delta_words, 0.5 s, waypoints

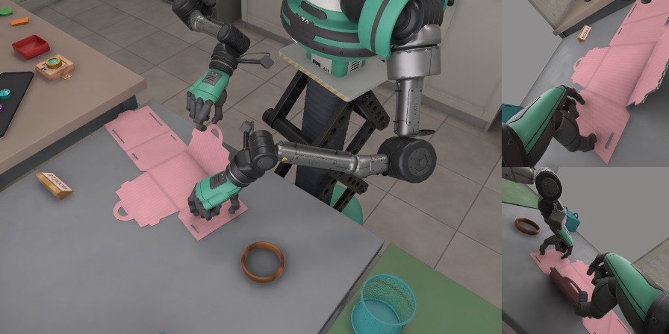R -103 650 727, -15 94 -30, -43 -34 -84, 21, tips 16 22 105, 17 72 108, 6 44 74, -10 40 66, -21 39 59. L -85 748 557, 0 100 -1, 99 1 13, 42, tips 11 -9 121, 15 -89 122, 6 -43 74, -10 -40 67, -21 -39 59. Base. Camera 762, 0 73 68, 100 0 0

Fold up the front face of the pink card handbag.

R left 75 near 62 tipnear 4 tipleft 2 close 1t502501502i499500500m500500500r500500500l500500500 L right 1 down 12 tipaway 0 close 1t500501500i501503500m500500500r499500500l500500500 B500500500
